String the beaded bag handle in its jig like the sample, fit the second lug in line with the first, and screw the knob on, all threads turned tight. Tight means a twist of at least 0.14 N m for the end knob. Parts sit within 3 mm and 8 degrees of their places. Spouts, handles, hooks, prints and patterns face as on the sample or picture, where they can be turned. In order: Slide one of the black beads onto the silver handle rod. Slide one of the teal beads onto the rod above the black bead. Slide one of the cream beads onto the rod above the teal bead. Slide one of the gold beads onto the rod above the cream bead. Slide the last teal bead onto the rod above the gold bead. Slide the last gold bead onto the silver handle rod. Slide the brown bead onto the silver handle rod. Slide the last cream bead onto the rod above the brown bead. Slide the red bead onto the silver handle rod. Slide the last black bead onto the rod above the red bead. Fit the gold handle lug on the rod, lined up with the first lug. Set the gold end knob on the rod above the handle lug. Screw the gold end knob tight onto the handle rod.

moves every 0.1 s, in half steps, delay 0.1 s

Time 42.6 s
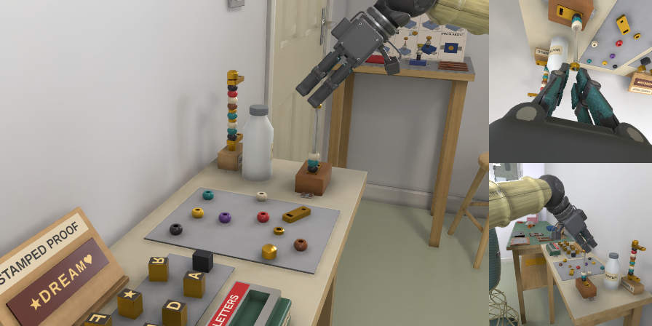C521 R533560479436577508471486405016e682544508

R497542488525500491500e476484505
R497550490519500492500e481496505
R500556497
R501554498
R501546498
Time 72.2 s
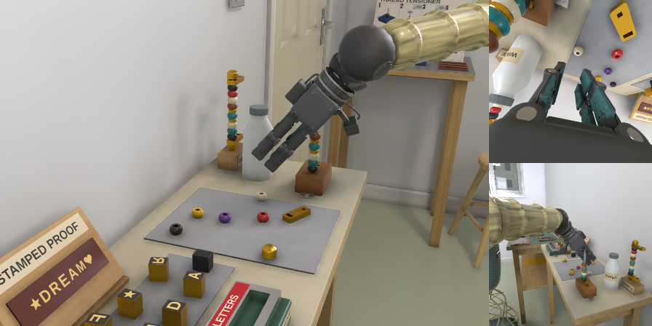C521 R511585462441578519470500404030e653529511

R482534501499500502500
R496520499
hold
hold
hold
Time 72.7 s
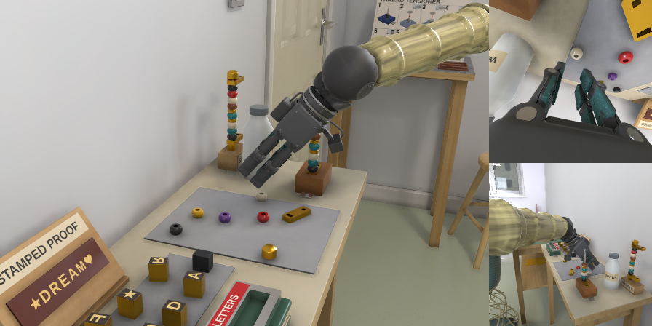C521 R507591462440578518471500404030e646530511

hold
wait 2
R500510500
R500522500
R500530500
R500532500
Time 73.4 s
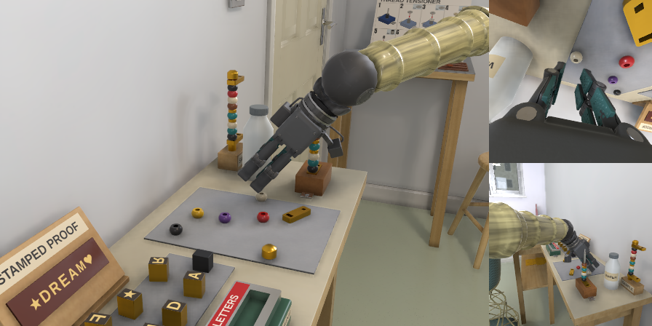C521 R507593462440578518471500404030e646530511

R501526498
R501514498
hold
hold
R498500499500500500482
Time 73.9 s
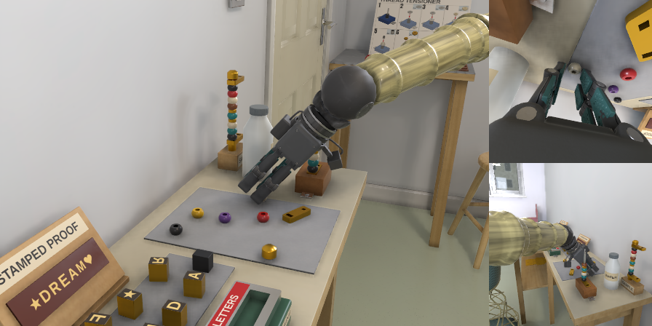C521 R508599462440578518471500404030e645532512

hold
hold
hold
R500496500
R500480500
R503460500
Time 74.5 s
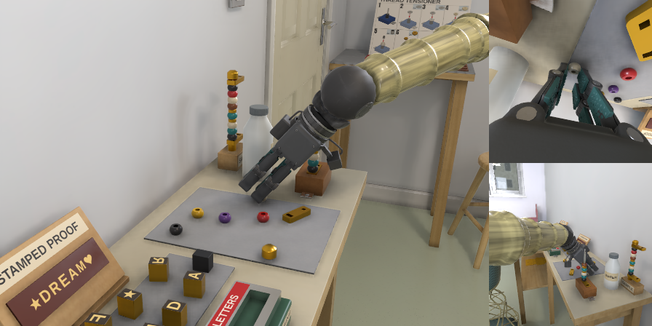C521 R507599463440578518471500404020e645532512

R508434499
R514414501497500500500
R521406506496500502500e544494496
R527408511496500502500e548502497
R531410516494500501500e549504495
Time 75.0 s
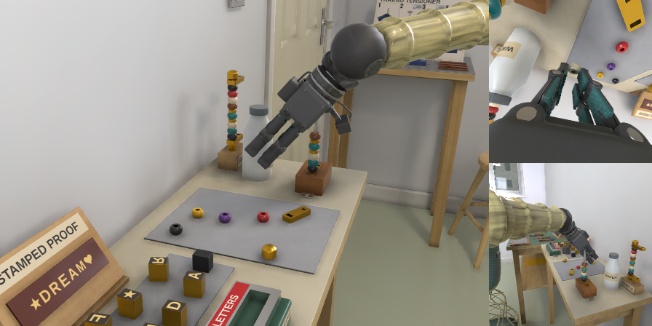C521 R510583463440578517470498404020e652529511

R533412520493500502500
R542418527
R554428531496500502500
R563448536496500502500
R566468538496500502500
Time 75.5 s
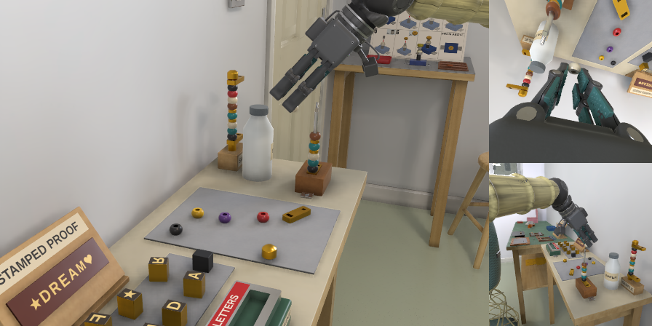C521 R522557470438577513471492405020e668532509

R554488534
R535500524
R514504511
hold
hold
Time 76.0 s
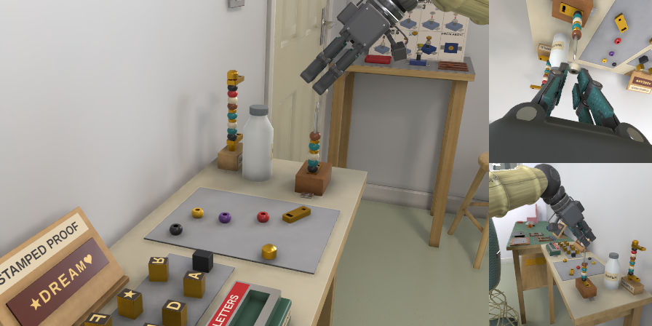C521 R534553477437577511471490405020e680544509

hold
R500500500
hold
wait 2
R496508499
R494516501
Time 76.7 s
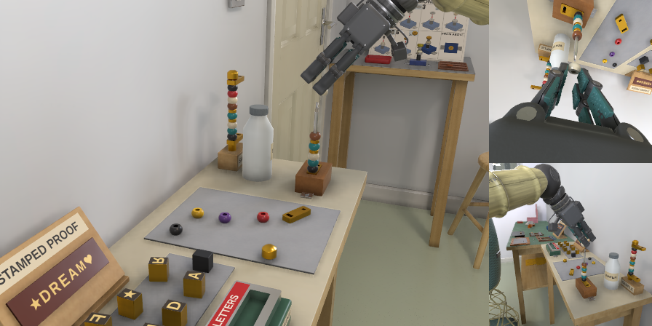C521 R534553478437577511471490405020e681544508

R492516501
R492516501
R494518501
R500520500
R503522500
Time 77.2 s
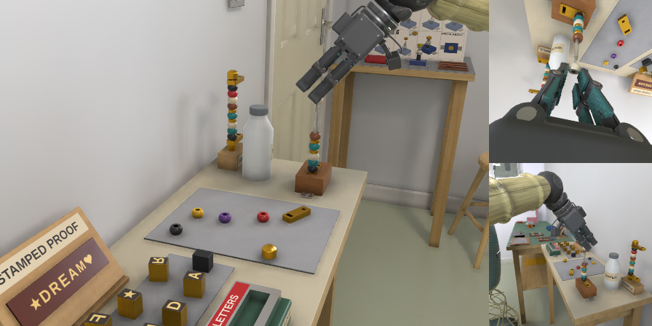C521 R533557478437577511471490405020e680544509

R501526498501500498500
R499538494509500495500
R497546490518500493500
R496538492514500495500
R498526496
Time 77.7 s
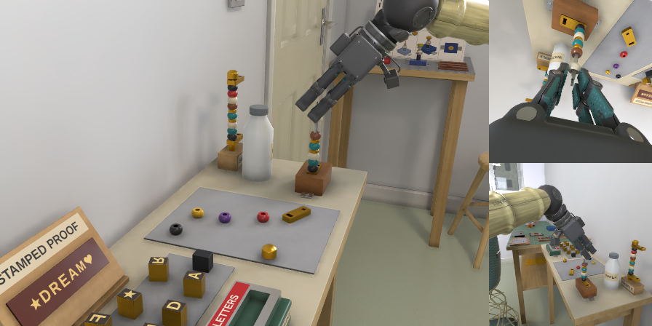C521 R533567477439578517471498404020e679545509

R501514498
hold
hold
hold
R500498500500500500510
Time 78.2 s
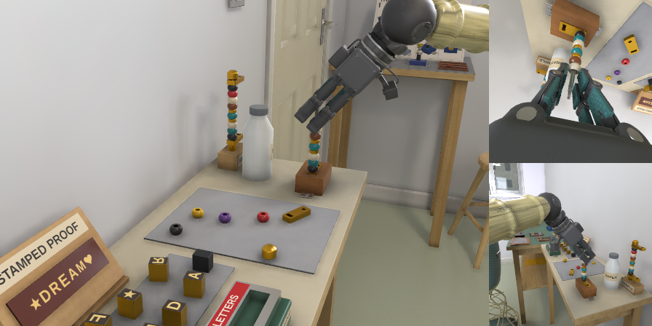C521 R533571477440578518471500404020e679545509

hold
hold
hold
R509498495
R527496488
